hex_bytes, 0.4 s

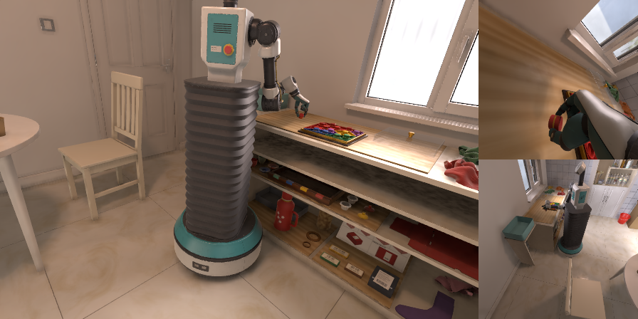R 429 349 1600, 3 99 -14, 99 -1 15, 14, tips 15 28 124, 15 68 125, 6 45 63, -10 42 57, -22 42 51. Base. Camera 1215, 3 40 92, 100 -7 0

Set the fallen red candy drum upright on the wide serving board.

83B8048318072C2807FFF800800800800800800800800800800800800800800800800800800
